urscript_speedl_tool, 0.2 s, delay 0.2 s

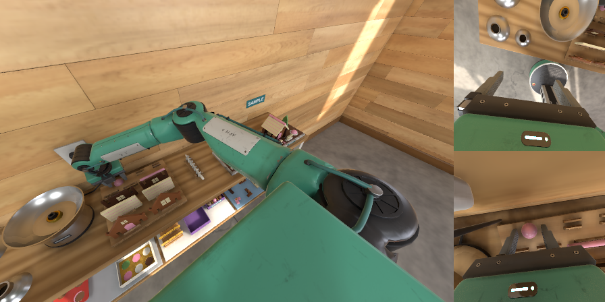R -479 570 373, -15 97 21, 80 -1 60, 50. L -537 286 -10, 0 100 0, 78 0 63, 110. Base. Camera 600, 0 71 70, 100 0 0

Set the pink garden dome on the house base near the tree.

speedl(in_tool([0.001, 0.000, 0.002, 0.00, 0.00, 0.00]), a=5) # right
rq_move(139) # right
speedl(in_tool([0.000, 0.000, 0.000, 0.00, 0.00, 0.00]), a=5) # left
rq_move(0) # left
set_base([0.000, 0.000, 0.00])
